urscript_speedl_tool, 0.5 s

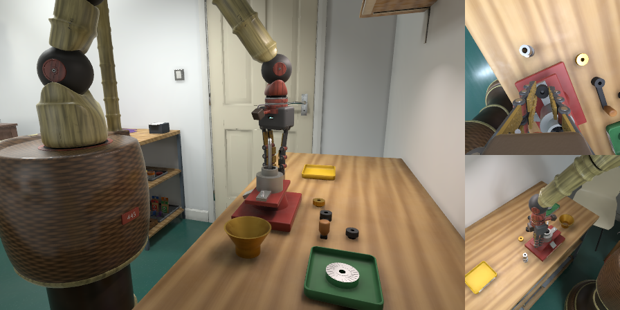R 121 238 815, 0 100 0, 74 0 -68, 24. Base. Camera 346, -1 23 97, 100 3 0

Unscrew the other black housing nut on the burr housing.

speedl(in_tool([0.000, -0.001, -0.001, 0.01, 0.00, -2.25]), a=5)
rq_move(227)
set_base([0.000, 0.000, 0.000])
